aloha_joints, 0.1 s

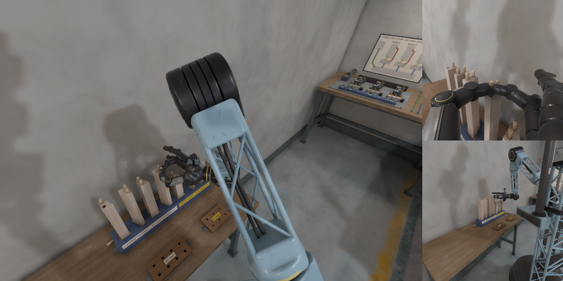R joints -31 40 -27 133 117 101 -74, 579 325 316, 25 97 0, 97 -25 -1, 1, tips 0 -15 158, 30 95 176, 0 9 160, -30 101 174. Torso joints 467. Base. Camera 24 192 909, 76 -10 -64, -13 -99 0
[-0.540, 0.699, -0.466, 2.330, 2.045, 1.765, -1.285, 0.01, 0.000, -0.015, 0.158, 0.030, 0.095, 0.176, 0.000, 0.009, 0.160, -0.030, 0.101, 0.174, 0.467, 0.000, 0.000, 0.000]

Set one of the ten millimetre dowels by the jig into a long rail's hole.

[-0.540, 0.701, -0.466, 2.329, 2.045, 1.764, -1.285, 0.00, 0.000, -0.011, 0.156, 0.030, 0.096, 0.176, 0.000, 0.004, 0.157, -0.030, 0.102, 0.174, 0.467, 0.000, 0.000, 0.000]
